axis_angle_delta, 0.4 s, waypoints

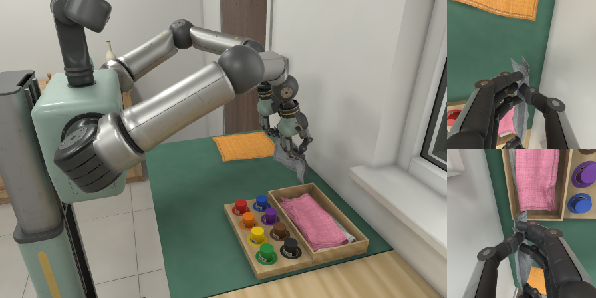R 662 -4 191, 27 1 -96, -96 1 -27, 0, tips 0 -5 143, 23 0 143, 0 12 148, -23 2 143. L 662 176 190, 29 1 -96, 96 -1 29, 0, tips 0 4 142, 23 -7 144, 0 -13 147, -23 -2 144. Base. Camera 175 -890 721, 23 86 -46, 96 -27 -2

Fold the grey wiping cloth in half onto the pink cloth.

right position: 1.7 -7.0 0.5; rotation: -0.03 -1.00 0.01 3.5; thumb: 0.0 1.1 -0.6; index: 0.0 0.0 0.0; middle: 0.0 -1.3 -0.5; ring: 0.0 -0.1 0.0
left position: 1.7 -6.9 0.3; rotation: -0.03 -1.00 0.02 3.0; thumb: 0.0 -1.0 -0.5; index: 0.0 0.1 0.0; middle: 0.0 1.1 -0.4; ring: 0.0 0.1 -0.1
base: 0.0 0.0 0.0
